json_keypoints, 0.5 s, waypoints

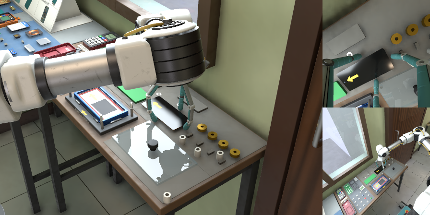R 591 -86 14, 0 0 -100, -81 -59 0, 94, tips 0 -54 199, 46 27 199, -46 27 200. Base. Camera 42 -926 782, 42 69 -59, 86 -51 1
{"arm": {"points": [591.4, -85.8, 133.9, 637.4, -52.8, 13.8, 545.4, -119.9, 14.1], "thumb": [0.0, -53.6, 199.5], "index": [46.0, 26.7, 199.2], "middle": [-46.2, 26.5, 199.6]}, "base": [0.0, 0.0, 0.000]}

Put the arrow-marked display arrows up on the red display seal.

{"arm": {"points": [591.3, -85.1, 130.6, 633.7, -54.7, 10.5, 549.2, -116.5, 10.7], "thumb": [0.0, -48.4, 199.5], "index": [42.5, 24.2, 199.2], "middle": [-42.2, 24.6, 199.5]}, "base": [0.0, 0.1, 0.000]}
